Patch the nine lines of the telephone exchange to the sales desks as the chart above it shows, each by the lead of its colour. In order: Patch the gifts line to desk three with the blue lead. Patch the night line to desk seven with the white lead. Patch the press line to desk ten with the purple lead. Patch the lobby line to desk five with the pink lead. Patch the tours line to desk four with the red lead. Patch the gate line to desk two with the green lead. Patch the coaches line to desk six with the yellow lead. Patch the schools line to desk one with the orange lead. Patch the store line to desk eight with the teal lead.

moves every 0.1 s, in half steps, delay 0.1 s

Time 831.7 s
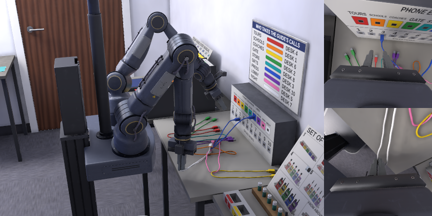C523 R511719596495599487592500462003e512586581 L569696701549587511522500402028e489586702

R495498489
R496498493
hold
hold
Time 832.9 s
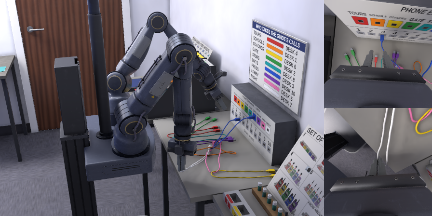C523 R511719595495599487592500462003e511586580 L569696701549587511522500402028e489586702

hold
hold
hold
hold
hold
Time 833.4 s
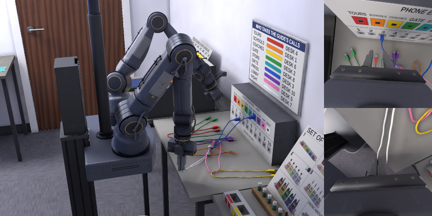C523 R511719595495599487592500462003e511586580 L569696701549587511522500402028e489586702

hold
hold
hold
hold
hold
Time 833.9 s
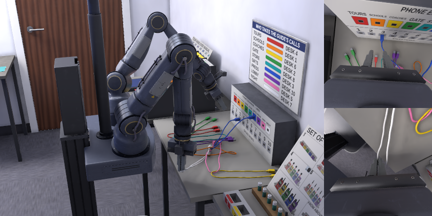C523 R511719595495599487592500462003e511586580 L569696701549587511522500402028e489586702

R501490494
R505480485
R505472476
R505466470
